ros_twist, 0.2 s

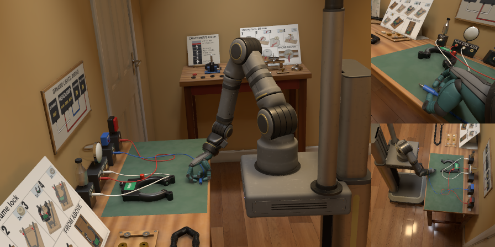R 324 -74 -2, -7 50 -86, 99 14 0, 10, tips 15 23 91, 14 56 92, 5 37 62. Base. Camera 231 1264 738, 9 -93 -35, -99 -6 -8

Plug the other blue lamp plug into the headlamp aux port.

twist: {linear: {x: 0.000, y: 0.000, z: 0.000}, angular: {x: 0.00, y: 0.00, z: 0.00}}
gripper: {position: 0.004}
thumb: {thumb_x: -0.002, thumb_y: 0.023, thumb_z: 0.000}
index: {index_x: 0.005, index_y: -0.027, index_z: 0.002}
middle: {middle_x: 0.000, middle_y: 0.000, middle_z: 0.000}
cmd_vel: {linear: {x: 0.000, y: 0.000}, angular: {z: 0.00}}
